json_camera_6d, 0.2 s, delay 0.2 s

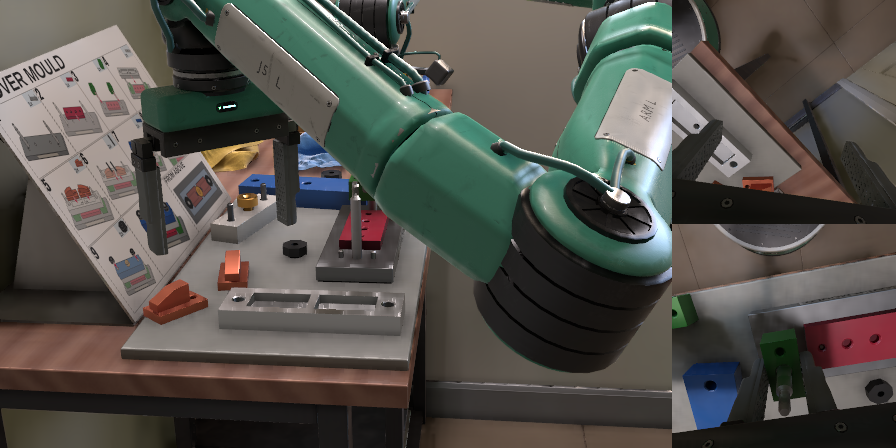R 48 -59 1236, 3 94 33, -14 34 -93, 29. L -96 0 809, 3 94 34, -86 20 -48, 110. Base. Camera 1298, -3 -94 -34
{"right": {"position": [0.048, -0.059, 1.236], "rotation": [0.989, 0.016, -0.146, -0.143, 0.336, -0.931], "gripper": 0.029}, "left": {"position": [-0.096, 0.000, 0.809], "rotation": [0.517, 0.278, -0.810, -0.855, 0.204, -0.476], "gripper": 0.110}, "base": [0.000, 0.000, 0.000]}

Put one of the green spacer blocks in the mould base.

{"right": {"position": [0.049, -0.036, 1.244], "rotation": [0.989, 0.014, -0.147, -0.143, 0.336, -0.931], "gripper": 0.019}, "left": {"position": [-0.096, 0.000, 0.809], "rotation": [0.517, 0.278, -0.810, -0.855, 0.205, -0.476], "gripper": 0.110}, "base": [0.000, 0.000, 0.000]}
